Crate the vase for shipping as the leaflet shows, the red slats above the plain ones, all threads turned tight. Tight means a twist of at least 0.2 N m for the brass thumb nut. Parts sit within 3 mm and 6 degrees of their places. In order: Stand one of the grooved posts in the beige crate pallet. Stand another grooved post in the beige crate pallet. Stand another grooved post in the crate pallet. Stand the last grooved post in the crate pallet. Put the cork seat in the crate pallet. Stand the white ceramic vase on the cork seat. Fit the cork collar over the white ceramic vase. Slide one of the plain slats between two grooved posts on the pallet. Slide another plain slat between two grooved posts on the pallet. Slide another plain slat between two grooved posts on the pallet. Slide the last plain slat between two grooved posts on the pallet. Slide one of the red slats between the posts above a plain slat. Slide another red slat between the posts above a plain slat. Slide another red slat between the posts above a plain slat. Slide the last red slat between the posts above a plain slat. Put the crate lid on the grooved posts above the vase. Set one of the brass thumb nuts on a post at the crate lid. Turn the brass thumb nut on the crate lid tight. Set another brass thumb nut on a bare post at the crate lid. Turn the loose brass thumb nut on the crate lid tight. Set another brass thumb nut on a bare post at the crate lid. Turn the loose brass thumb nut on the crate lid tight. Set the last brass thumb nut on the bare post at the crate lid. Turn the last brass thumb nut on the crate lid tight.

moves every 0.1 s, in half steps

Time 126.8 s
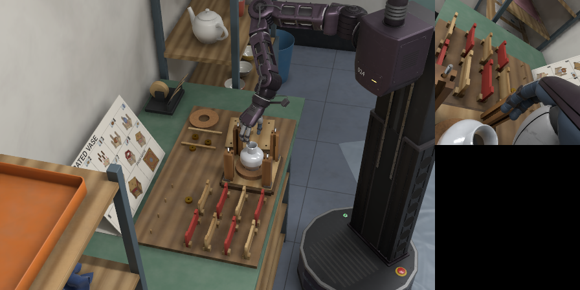C542 R517819613499600500428500430048t512509605i520570606m505570605r492534555l482533550e530745688

R502450499
R502472499
hold
hold
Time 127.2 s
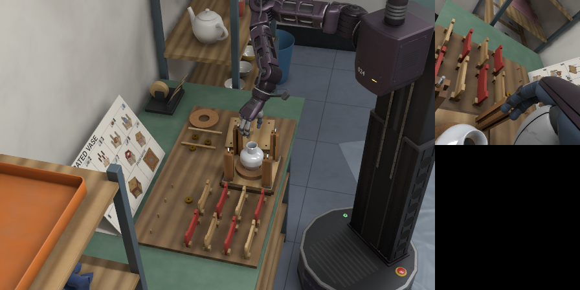C542 R517814613500600500428500430048t512509605i520570606m505570605r492534555l482533550e530740690

hold
hold
R495504513500510500500t500499500i500501500m501501500
R486510529500520500500
R476518549500532500500
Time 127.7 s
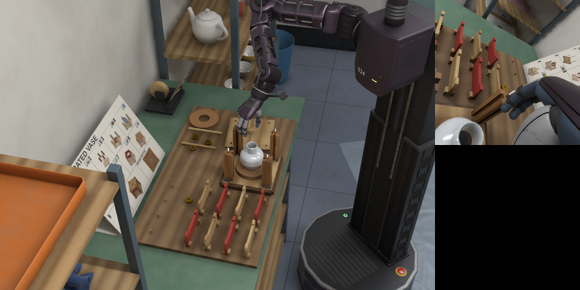C542 R515816617500600500422500437050t512508605i520571606m506571605r492534555l482533550e531741692

R466522566500542500500
R455528583500552500500e522518541
R449534594500560500500e521514537
R446538601500566500500e519516531
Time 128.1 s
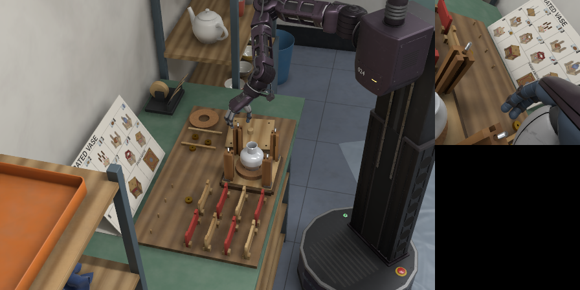C542 R505822635501600500404501472050t512508605i520571606m506571605r492534555l482533550e535745700

R445536602501568502500e518516529
R444536605501568502500e515516521
R444536605500568500500e510510515
R443538603500568500500
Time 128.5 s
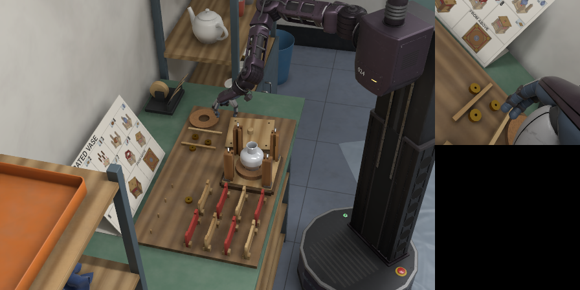C542 R493830657501600499402501520050t512508605i520571606m506571605r492534555l482533550e538748704

R445540602503566500500
R447542598503564500500
R451544591501560502500
R460544575501550502500e485522472
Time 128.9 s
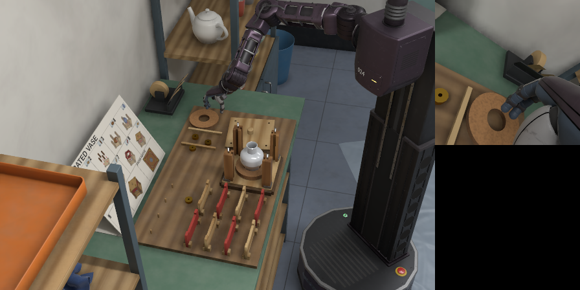C542 R482840677500600499421501561050t512508605i520571606m506571605r492534555l482533550e537752703

R469544556500538500500
R481546533500522500500
R493550515501510502500
R500546503501504502500
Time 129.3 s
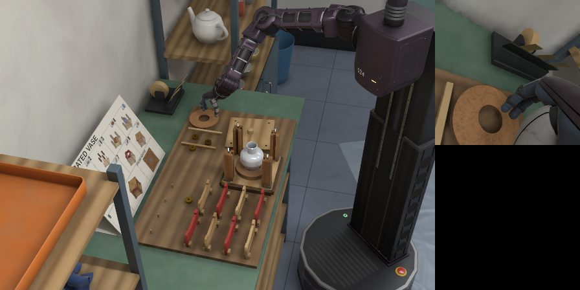C542 R479850684500600500430501572050t512508605i520571606m506571605r492534555l482533550e535758697

R500536497
R502520496
hold
hold
hold
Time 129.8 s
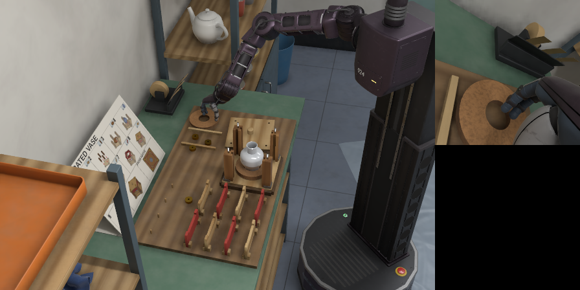C542 R479854684500600500431500572050t512508605i520571606m506571605r492534555l482533550e534761694

R502512499
R500526500
R502534499503498500500
R502532499
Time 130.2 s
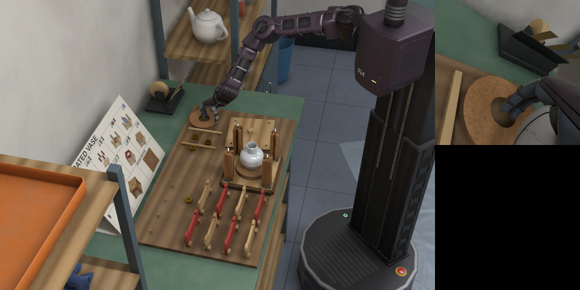C542 R479858684500600500430500572050t512508605i520571606m506571605r492534555l482533550e534764691

R503528500
R503522500
R502512499
hold
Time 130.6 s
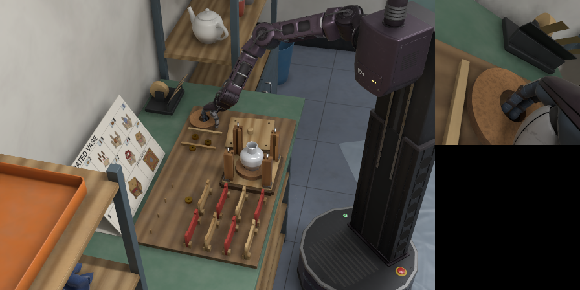C542 R479863684500600501430499571050t512508605i520571606m506571605r492534555l482533550e534768688

hold
Rt500506500i500495500m500494500
Rt500512500i500489500m500488500
Ri500489500m500488500
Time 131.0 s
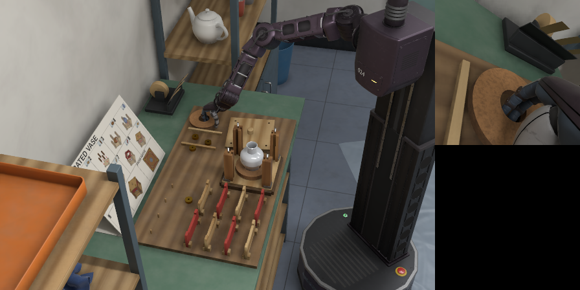C542 R479863684500600501430500571038t512513605i520564606m506563606r492534555l482533550e534768688

Rt501511500i500492500
Rt501500499i500498499m500499499
Rt501505499i499496499m499498499
Rt501510498i499494498m499495498r500500498l500500498
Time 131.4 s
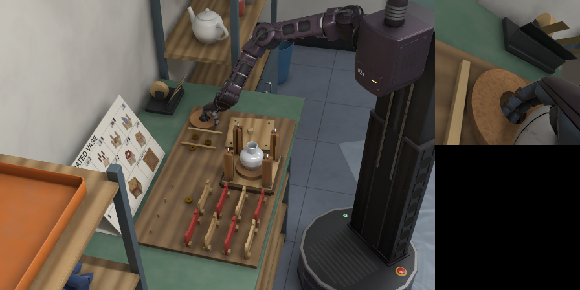C542 R479863684500600500430500571036t512513604i520561605m505561605r492534555l482533550e534768688

Rt502514498i499494499
Rr500500497l501500498
Rt501514498i500494499m500495499l501500498
Rr500500498
Rt501513498r500500498l500500498
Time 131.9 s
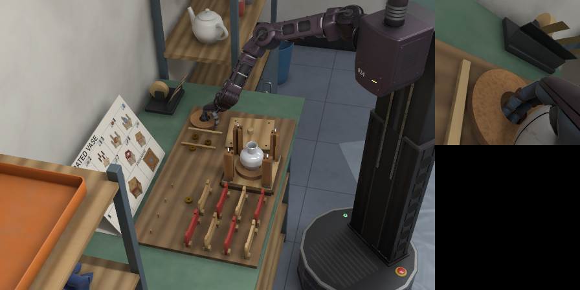C542 R479863684500600500430500571034t512513604i520560605m505560605r492533551l483533546e534768688

Rr499500498l500500498
hold
R503492500r500501498l500500498
R503476500
R500454500e498464521
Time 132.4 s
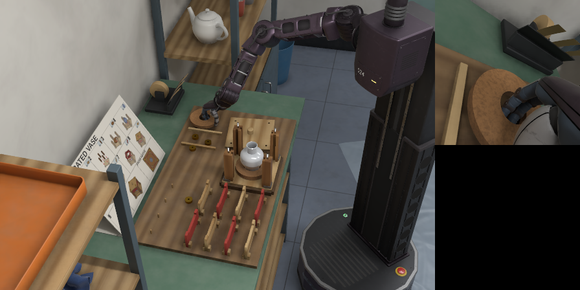C542 R479860684500600501430500571034t512514604i520560605m505560605r492534549l482533544e534767690

R502434499e499452530
R503422498r499501499l500501499e505444538
R503414498
R502422499
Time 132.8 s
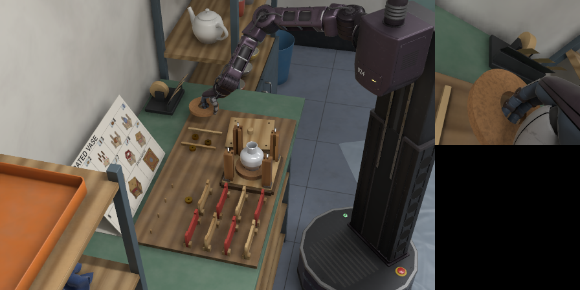C542 R479842684500600501430499571034t512514604i520560605m505560605r491535548l482534543e536754699

R502442499
R502466499t500513498r500501499l500501500
hold
hold
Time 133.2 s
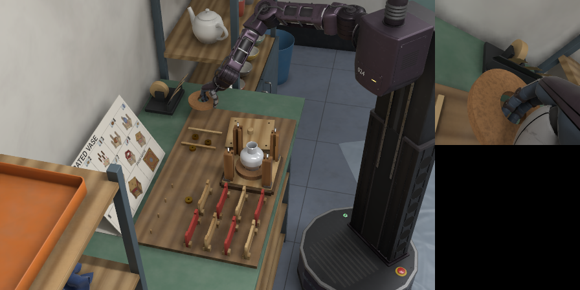C542 R479838684500600501430499571034t511514604i520560605m505560605r491536547l482535543e536752701

hold
hold
R505476497500498500500
R509452491500494500500
R520434473502478503500
